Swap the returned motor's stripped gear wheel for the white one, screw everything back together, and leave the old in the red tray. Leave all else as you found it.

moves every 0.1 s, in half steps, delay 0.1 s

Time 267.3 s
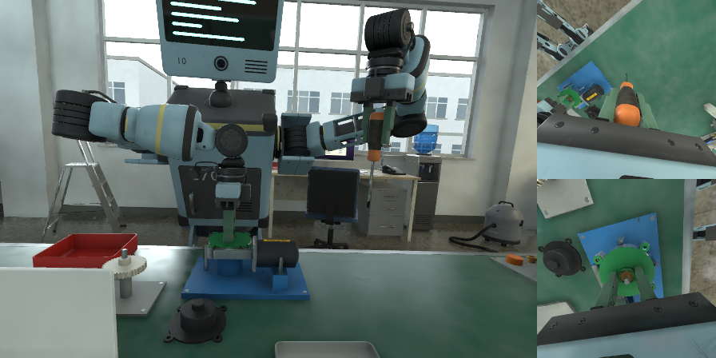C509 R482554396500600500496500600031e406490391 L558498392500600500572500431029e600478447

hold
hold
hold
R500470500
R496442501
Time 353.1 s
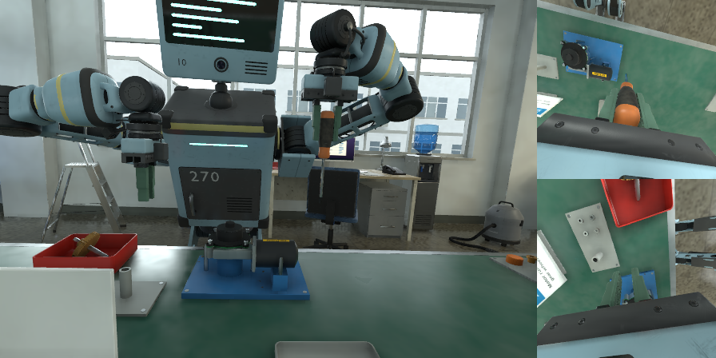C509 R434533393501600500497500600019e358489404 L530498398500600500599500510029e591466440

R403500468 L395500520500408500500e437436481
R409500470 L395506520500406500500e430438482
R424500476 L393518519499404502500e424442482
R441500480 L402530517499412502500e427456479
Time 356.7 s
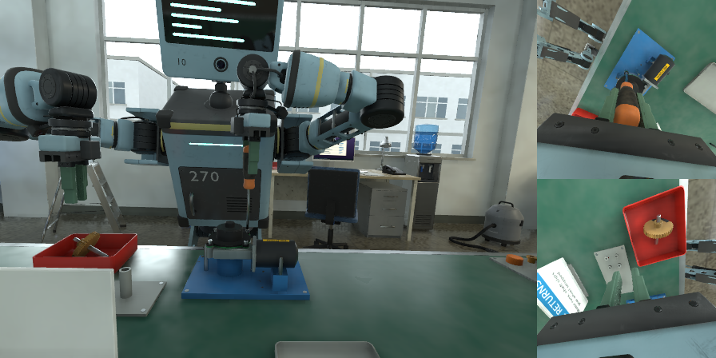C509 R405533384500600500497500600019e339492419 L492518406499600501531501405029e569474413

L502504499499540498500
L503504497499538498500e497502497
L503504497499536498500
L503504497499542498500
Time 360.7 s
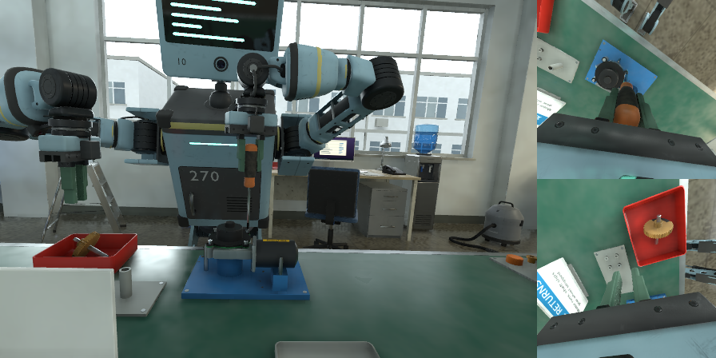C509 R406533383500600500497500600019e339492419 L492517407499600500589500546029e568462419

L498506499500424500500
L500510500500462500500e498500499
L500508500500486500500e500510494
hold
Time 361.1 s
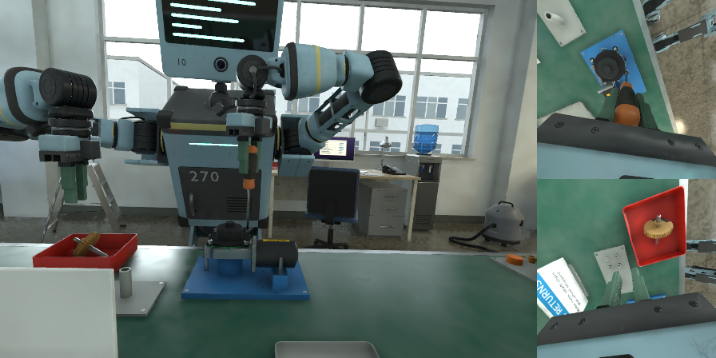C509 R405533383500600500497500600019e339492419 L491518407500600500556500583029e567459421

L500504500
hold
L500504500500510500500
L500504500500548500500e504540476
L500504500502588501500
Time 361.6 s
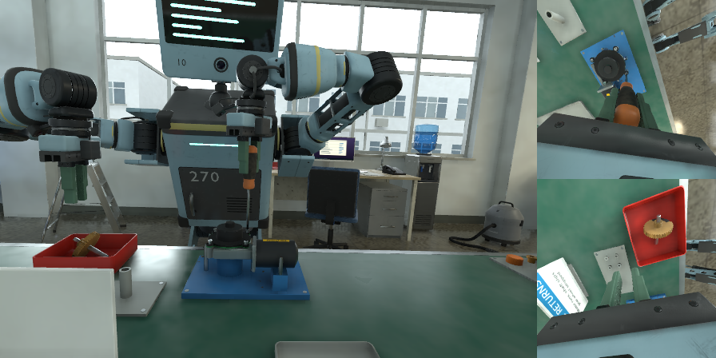C509 R405533384500600500497500600019e339492419 L491518407500600500562500579029e568462419

L502504501502606501500
L504504501502610501500
L504504501502608501500e503522490
L504504501502608501500
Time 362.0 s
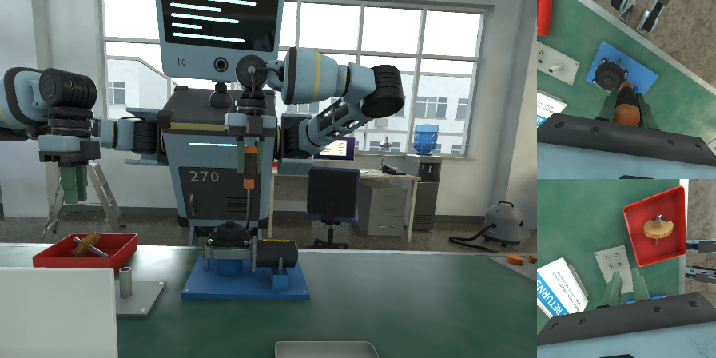C509 R405533383500600500497500600019e339492419 L491518407499600500597501523029e568469415

L502504499501608498500e499520489
L502504499501610498500
L504504499502610499500
L505502497501612498500e497524489
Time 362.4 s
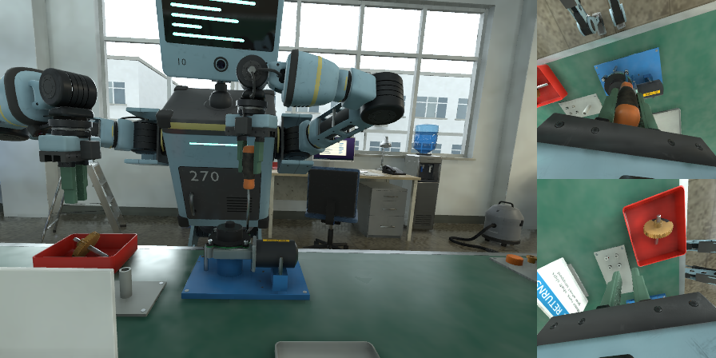C509 R405533384500600500497500600019e339492419 L492518407499600500584501446029e569473414

L503502497501612498500
L503502497501612498500
L503502497501610498500
L503502497501610498500e493526488
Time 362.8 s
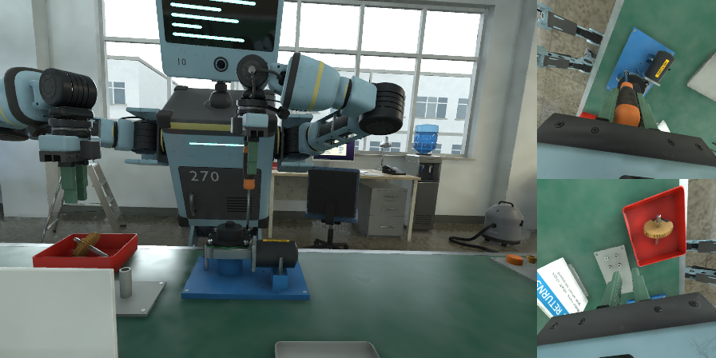C509 R405533384500600500497500600019e339492419 L492518406499600500518501402029e568479411

L501502496499610498500
L501502498498610499500e490518491
L501502498498610499500
L499502498498608499500e490522489
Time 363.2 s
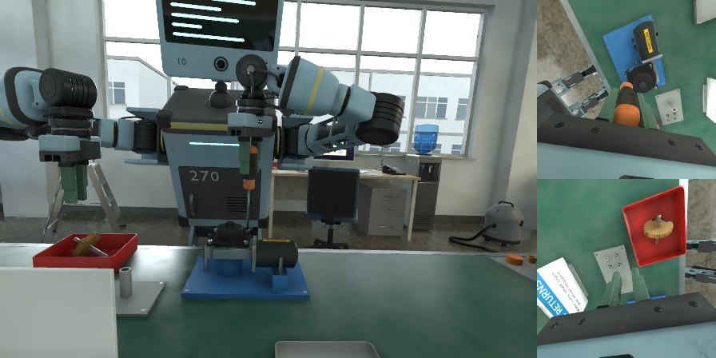C509 R405533384500600500497500600019e339492419 L492518406499600501440500420029e566485409

L499502498498606499500e493512494
L499502498500604500500e501490502
L499502498500604500500e503488503
L498502499498604501500e499486504
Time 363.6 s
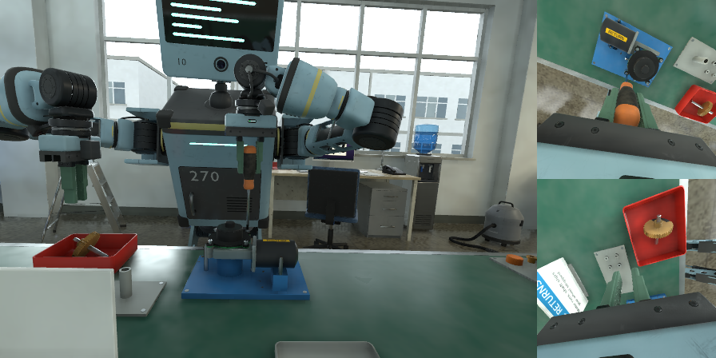C509 R406533383500600500497500600019e339492419 L491518405500600501400500498029e565486408

L498502499498604501500e502498501
L498502499499602502500e499506498
L498502499499576502500e498500499
L500502500500534500500
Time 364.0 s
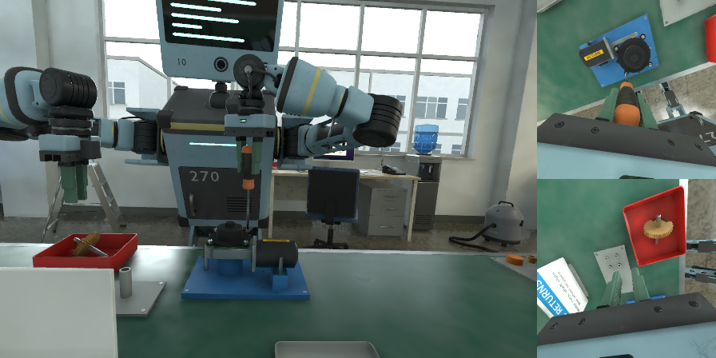C509 R406533383500600500497500600019e339492419 L491518406500600501426499567029e565485408

hold
hold
L501494498498464499500e509466513
L502488499498428499500e511450520
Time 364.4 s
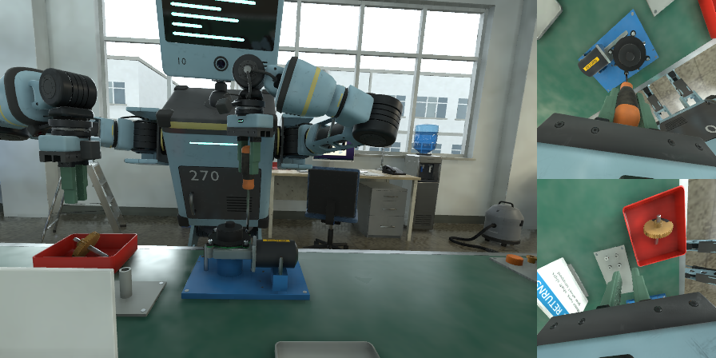C509 R405533383500600500497500600019e339492419 L491518406500600501429499571029e565483409

L502488499498402499500e509456519
L502494499498390499500e506464516
L502498499498384499500
L502500501500382500500e504468516
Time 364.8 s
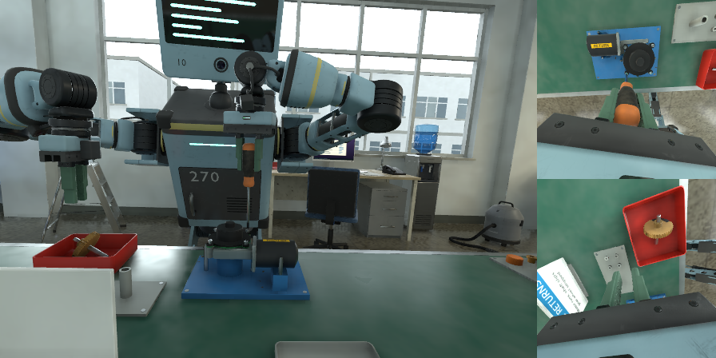C509 R405533383500600500497500600019e339492419 L491517405500600500401500514029e567476412

L502500501500382500500
L502498501500384500500
L502500501500388500500
L502500501501394498500
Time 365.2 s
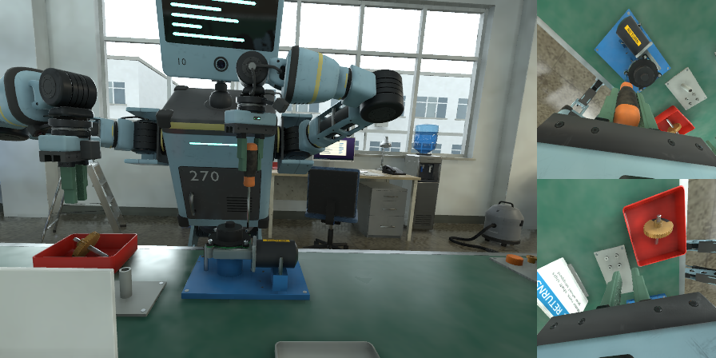C509 R406533383500600500497500600019e339492419 L492517405499600500434500425029e569469415

L499500502501394498500
L499500504500388500500e500472516
L499500502500384500500
L501498502500382500500e499466520
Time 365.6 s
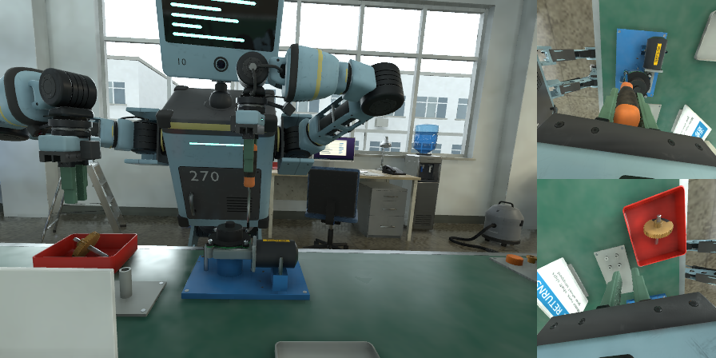C509 R405534383500600500497500600019e339492419 L492517406500600500510500401029e568464418

L499500502500382500500
L499500502500382500500e494464521
L498500501501382498500
L498498501500384500500e490464522
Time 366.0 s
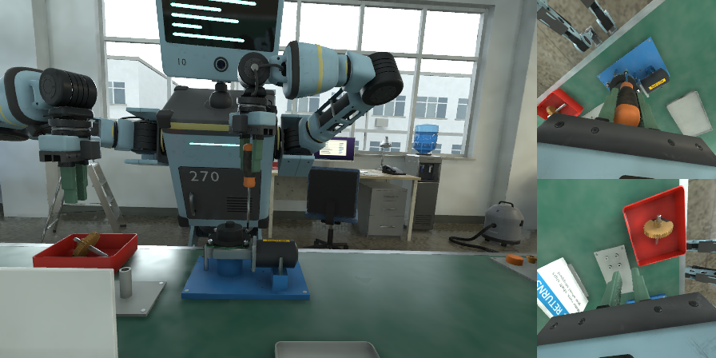C509 R406533383500600500497500600019e339492419 L492517406500600500584501445029e567456423

L498500501500384500500
L498500501500382500500e487462526
L498500499500382500500
L498500499500384500500e483462526
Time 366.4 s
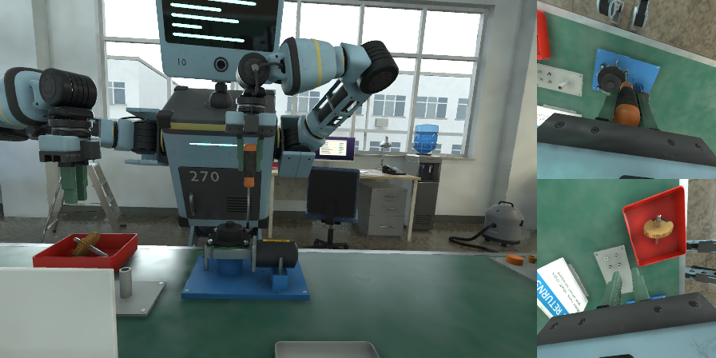C509 R406533383500600500497500600019e339492419 L491517407500600501598500519029e565450427

L498504499500412500500
L500508500498452499500e495494503
L500508500500480500500e502506494
L501504498
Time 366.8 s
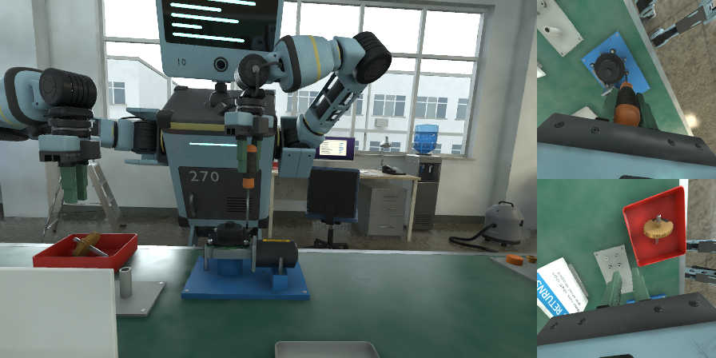C509 R405533384500600500497500600019e339492419 L491518407500600500566500575029e563445430

hold
hold
L501502502498548499500e520544470
L501502502498596499500
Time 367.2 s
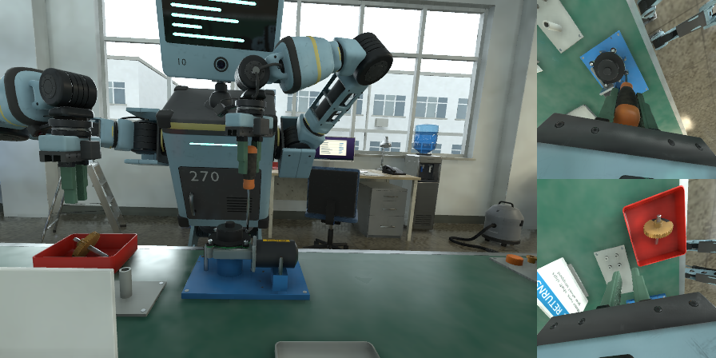C509 R405533384500600500497500600019e339492419 L491519407500600500568500573029e564449427

L504502501502612501500
L504502499502612501500
L504502499500612500500e511536480
L504502499500612500500
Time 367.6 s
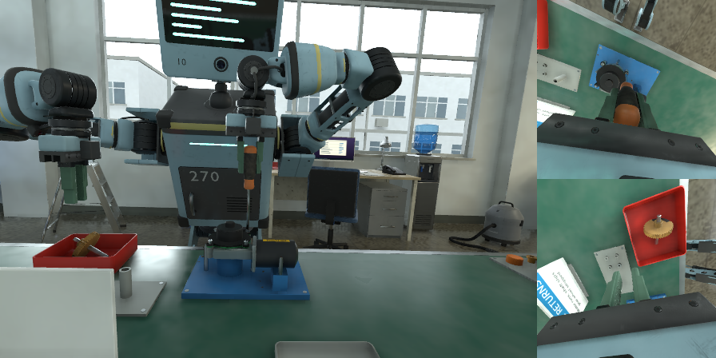C509 R405533383500600500497500600019e339492419 L492518407499600500600501509029e568457422

L505502497501614498500e505530483
L505502497501614498500
L503502497501612498500e500528484
L503502497499612498500
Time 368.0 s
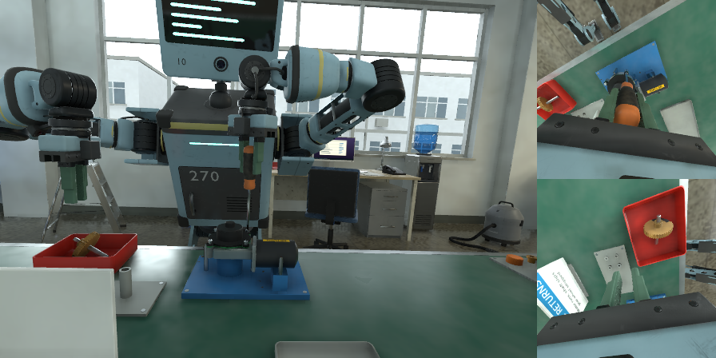C509 R405533383500600500497500600019e339492419 L492518406498600500564501423029e569466417

L503502497499612498500
L501502496499612498500e494526484
L499502496499612498500
L499502496498614499500e493524486
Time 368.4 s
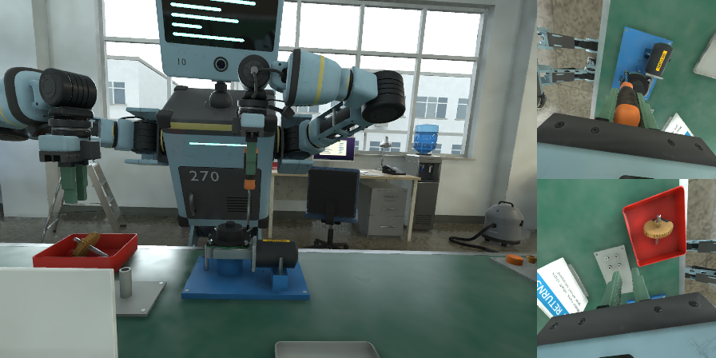C509 R405533383500600500497500600019e339492419 L492518406499600501496501400029e569471415

L499502496498614499500
L499502496498614499500e491522487
L497502497498614499500
L497502497498612501500
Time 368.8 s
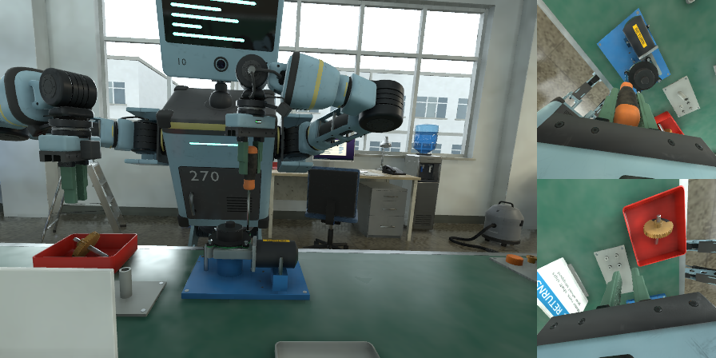C509 R405534384500600500497500600019e339492419 L492518405500600502416500446029e567479411

L498502499498612501500e492522490
L496502499498612501500
L496502501498612501500
L498502501499606502500e492520492
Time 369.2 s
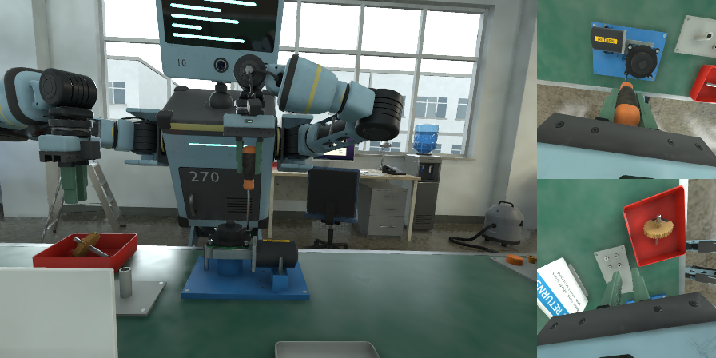C509 R406533384500600500497500600019e339492419 L491518405500600501401500517029e566483409

L498502499499566502500
Le501494502
hold
hold
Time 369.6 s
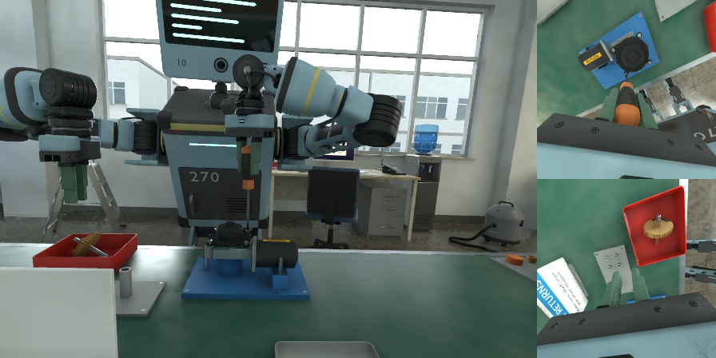C509 R406533383500600500497500600019e339492419 L491518406500600501422500563029e565484408

hold
L501494498498466501500e510464515
L501488498498428501500e513446522
L502488499498402501500e511458520
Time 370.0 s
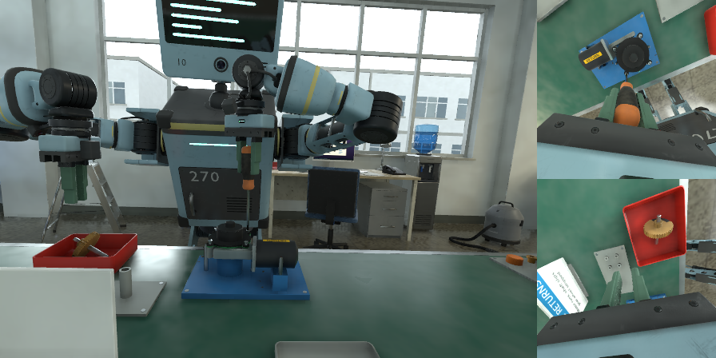C509 R406533383500600500497500600019e339492419 L491518405500600500412500548029e566479410

L502494499498388499500e506466516
L502498499500384500500
L502500499500384500500e504470516
L502500501500388500500
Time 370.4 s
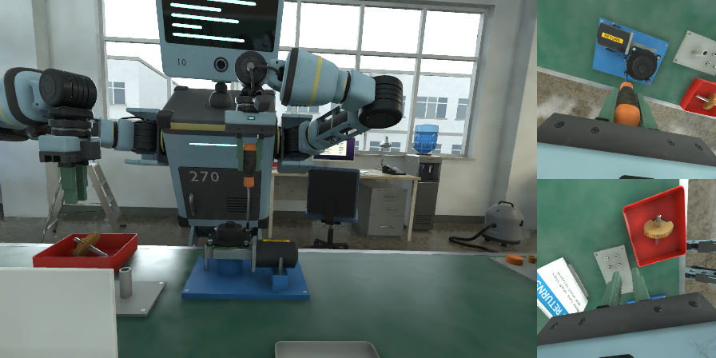C509 R405534383500600500497500600019e339492419 L492517405500600500402500479029e568474413

L501500502501394498500
L501500502501392498500
L502500501500388500500
L503500503500384500500
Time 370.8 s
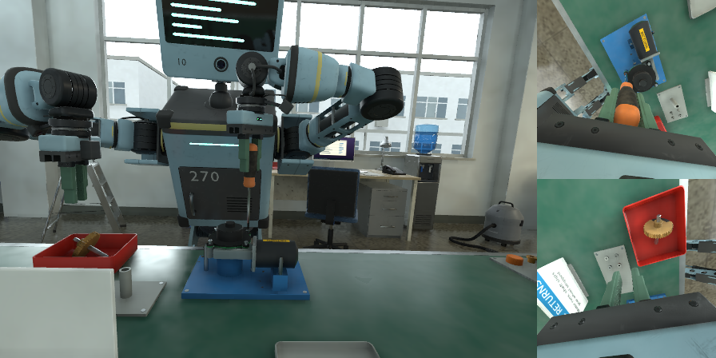C509 R405533383500600500497500600019e339492419 L492517405500600500450500414029e568468415

L501500502500382500500e501468519
L499498502500384500500
L499498504500382500500e497466520
L499500502501382498500
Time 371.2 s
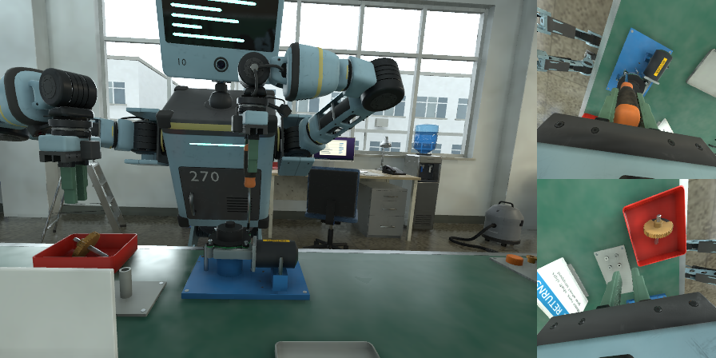C509 R406533383500600500497500600019e339492419 L492517406500600500534500406029e569462419

L499500502500382500500e492462523
L499500502500382500500
L499500504500382500500
L498500501500384500500e486462523
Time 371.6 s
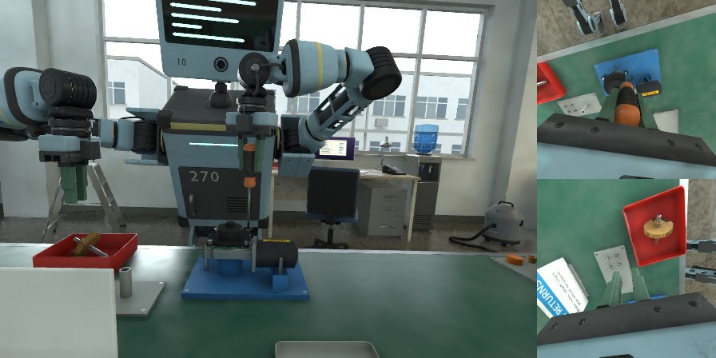C509 R405533383500600500497500600019e339492419 L492517407500600500595500468029e567455424

L496498501500384500500
L496498499500382500500e480458528
L498500499500382500500
L498504499498412499500e488482513
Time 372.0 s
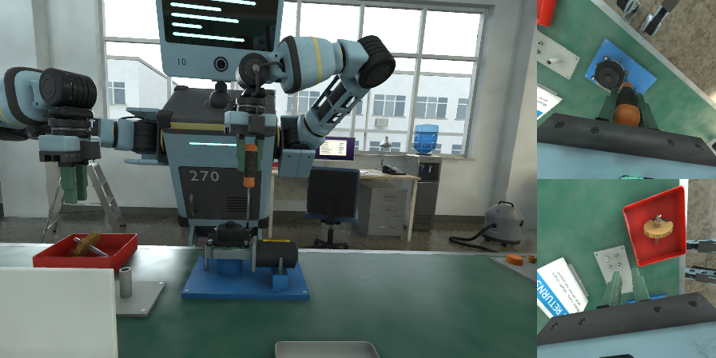C509 R405533383500600500497500600019e339492419 L491517407500600501585500553029e564446429

L500510500500454500500
L500508500500482500500e502508494
hold
hold
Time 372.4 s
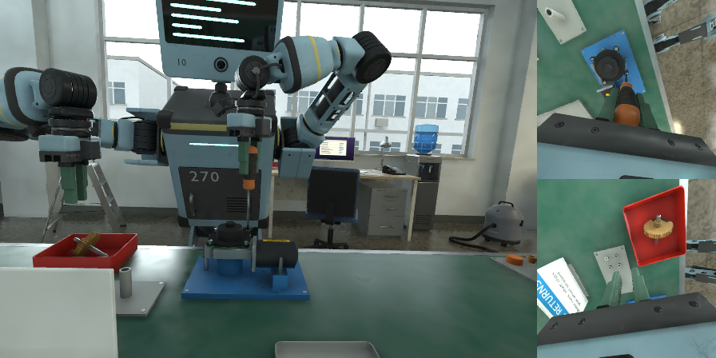C509 R406533383500600500497500600019e339492419 L491519407500600500555500584029e562444430

L499502502500548500500e525556459
L503504503502596501500e536588441
L506504500503614503500
L506504500502616501500
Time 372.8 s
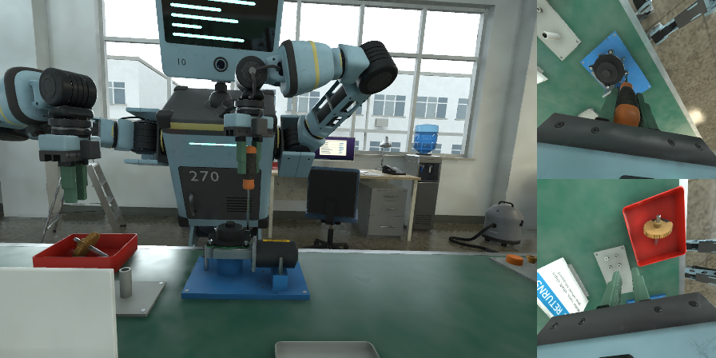C509 R405533383500600500497500600019e339492419 L491519407500600500586500551029e568457422

L504504501500618500500e506538479
L504504499501618498500
L503504497501618498500e501532482
L503504497501616498500
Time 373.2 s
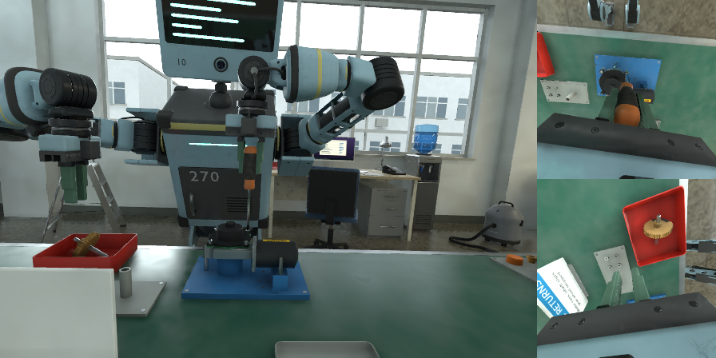C509 R405533384500600500497500600019e339492419 L492519407499600500594501467029e569465418

L503504497501616498500e500528484
L503504495500618500500
L503504495500618500500
L501504496498616499500e493526486
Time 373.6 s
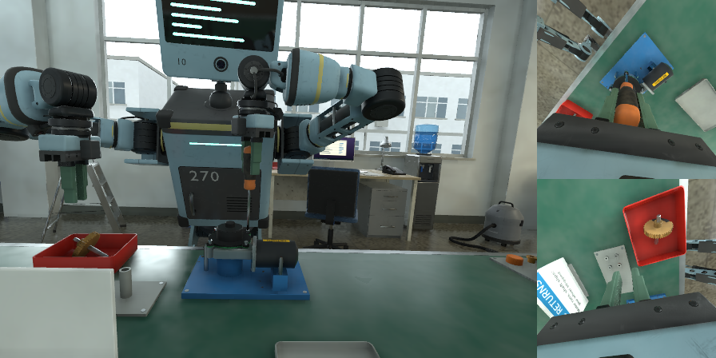C509 R405533384500600500497500600019e339492419 L492518406499600501535501406029e569473414

L499504496498618499500
L499504496498618499500
L499504496498616499500e491522487
L497502497498616499500
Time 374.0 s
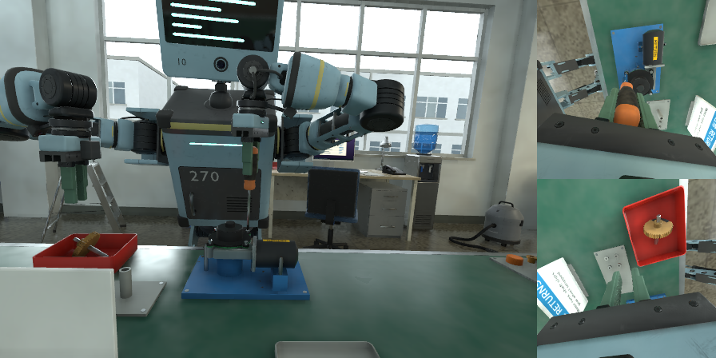C509 R405533384500600500497500600019e339492419 L492518406499600501460501408029e568477412

L497502497498618499500
L496502499498618501500e491528487
L498502499498616501500
L498504499499616502500e492526490
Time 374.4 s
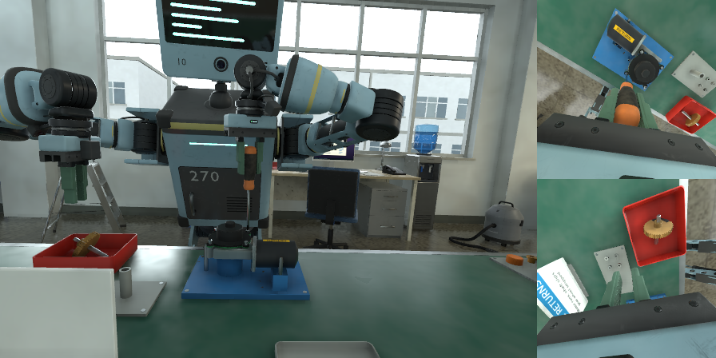C509 R405533383500600500497500600019e339492419 L492518405500600501404500472029e566483409

L498504501499616502500
L498502501499604502500
L498496499500534500500
L499490498500458500500
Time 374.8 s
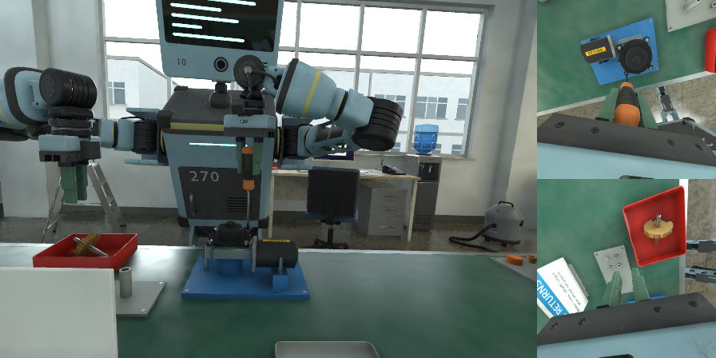C509 R406533383500600500497500600019e339492419 L491518405500600500416500554029e564488407

L501490498498410499500
L502494499498390499500
L504498501500384500500
L502500501500382500500
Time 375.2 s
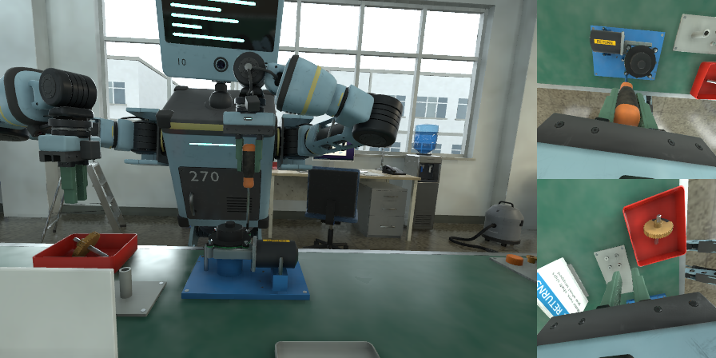C509 R405533383500600500497500600019e339492419 L491517405500600500400500500029e565485408

L504500499501382498500e509466515
L504500501501382498500
L501500502498382499500
L501500502498382499500
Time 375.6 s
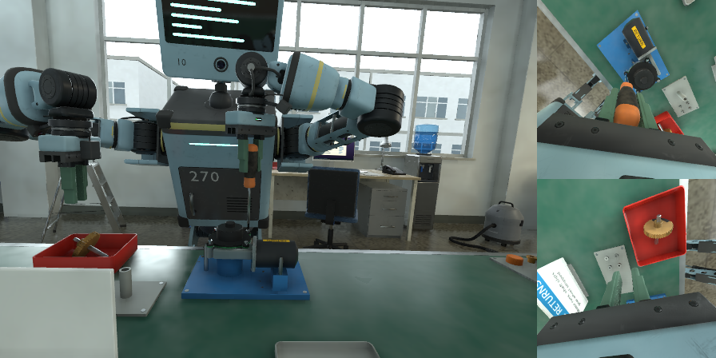C509 R405533383500600500497500600019e339492419 L492517405500600500446500416029e568478411

L503500503501382498500e504466516
L501500502500382500500
L501498502500382500500
L501500504500382500500e502472515
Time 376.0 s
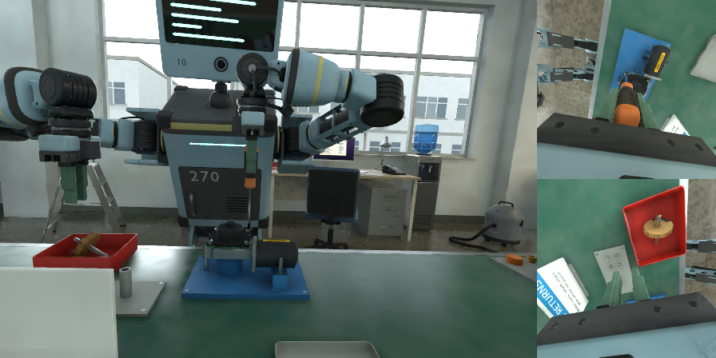C509 R405533383500600500497500600019e339492419 L493517406500600500531500405029e569471415

L499500504500382500500
L497500503500384500500e499464518
L498500501500382500500
L498500501500382500500
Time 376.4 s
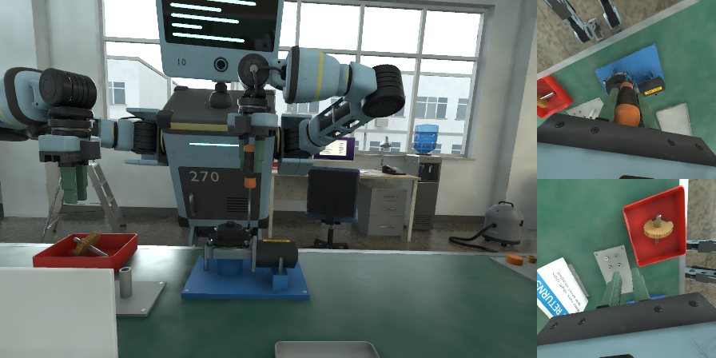C509 R406533383500600500497500600019e339492419 L492518407500600500593500464029e569464418

L498500501500384500500e493468517
L496498501500382500500
L496498501500382500500e488460522
L498500499500390500500
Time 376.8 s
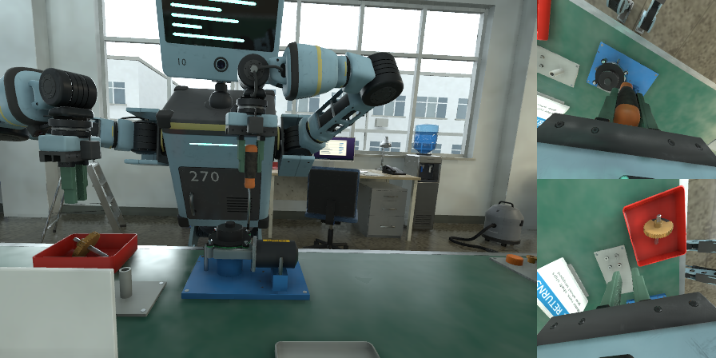C509 R406533383500600500497500600019e339492419 L492518407499600500587500549029e567456422

L498506499500424500500
L498510499500462500500e497502497
L500508500501486498500e500508494
hold
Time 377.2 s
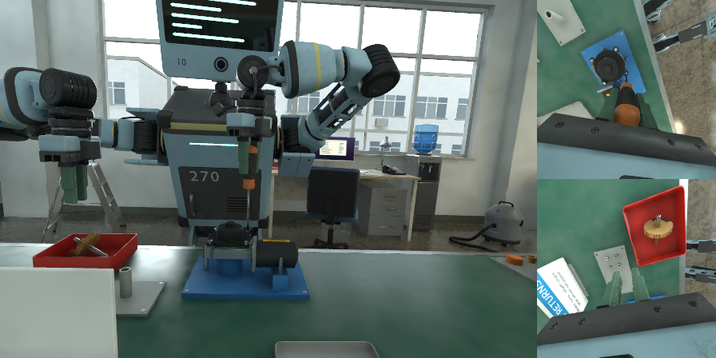C509 R406533383500600500497500600019e339492419 L491519407500600500555500583029e566454423

hold
hold
L502504501502546501500e508528484
L502504501502592501500
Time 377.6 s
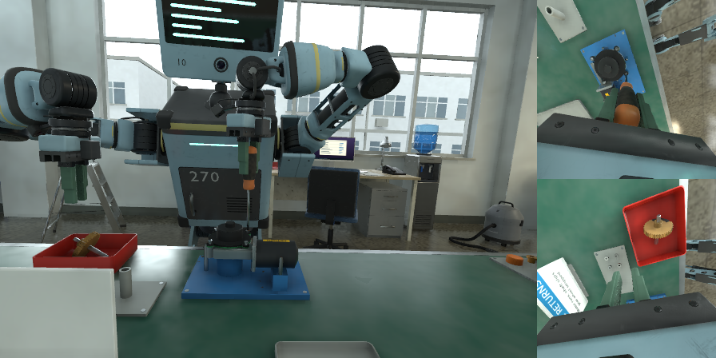C509 R405533384500600500497500600019e339492419 L491519407500600500557500582029e566455423

L504502501502608501500
L504502501502612501500e509536482
L504502501502612501500
L504502499500610500500e504532485
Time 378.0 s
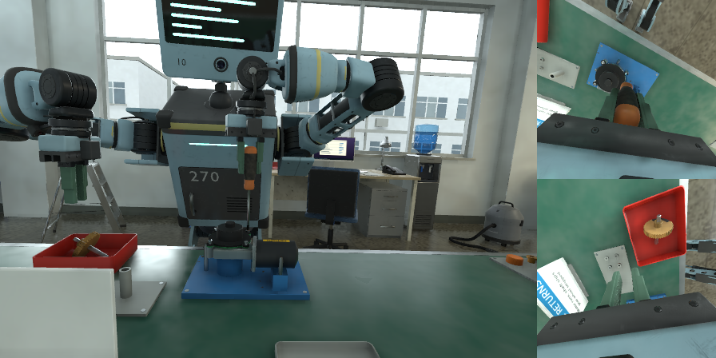C509 R406533383500600500497500600019e339492419 L492519407500600500599500516029e568463419

L504502499500610500500
L504502499500610500500e499528487
L503502497501610498500
L503502497501610498500
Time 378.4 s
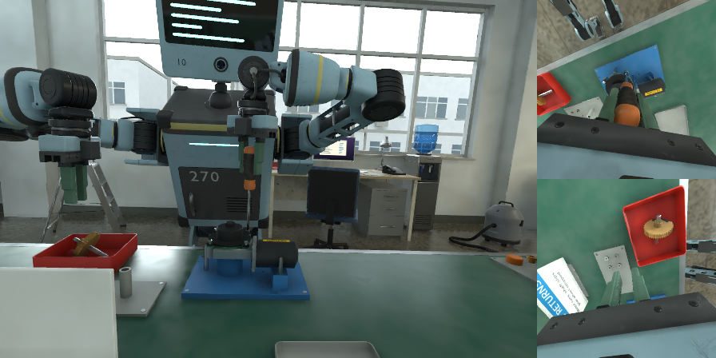C509 R405534383500600500497500600019e339492419 L492519407499600500579501439029e569470416

L503502497501610498500e495524486
L503502497500610500500
L501502496500608500500
L501502496501608498500e491522487
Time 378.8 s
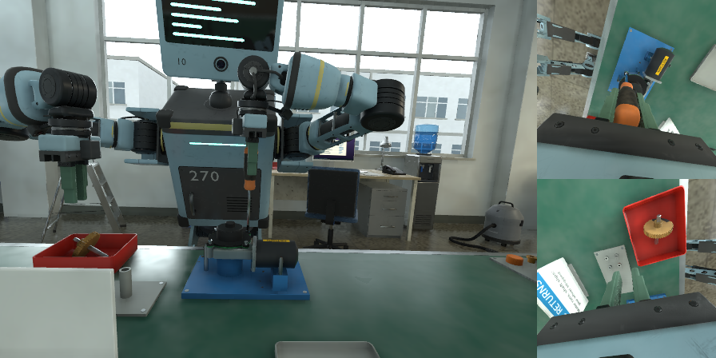C509 R405533383500600500497500600019e339492419 L492519406499600501509501400029e569476413

L499502496499610498500
L499502498498610499500
L499502498500610500500
L499502498500608500500e492522490
